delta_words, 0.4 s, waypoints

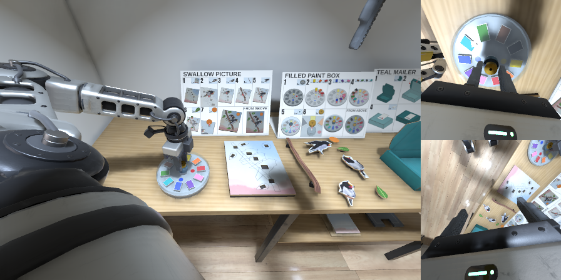R 231 37 197, 0 100 0, -72 0 70, 110. L -101 437 380, 0 100 0, 29 0 96, 35. Base. Head 44 41. Camera 512, 0 66 75, 100 0 0

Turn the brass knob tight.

R right 0 L right 0 tipaway 0 close 15 B500500500 E499500
